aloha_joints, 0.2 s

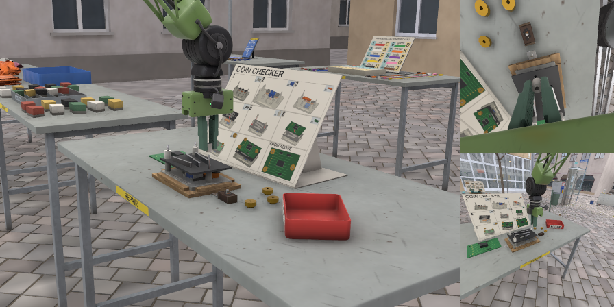R joints 0 38 100 0 42 -90, 863 3 950, 0 0 -100, -100 -2 0, 15. Torso joints 603. Base. Camera 264 -1069 1245, 51 83 -24, 85 -52 0
[-0.005, 0.658, 1.746, -0.004, 0.735, -1.579, 0.14, 0.603, 0.000, 0.000, 0.000]

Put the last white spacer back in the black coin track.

[-0.017, 0.668, 1.734, 0.000, 0.735, -1.569, 0.07, 0.603, 0.000, 0.000, 0.000]
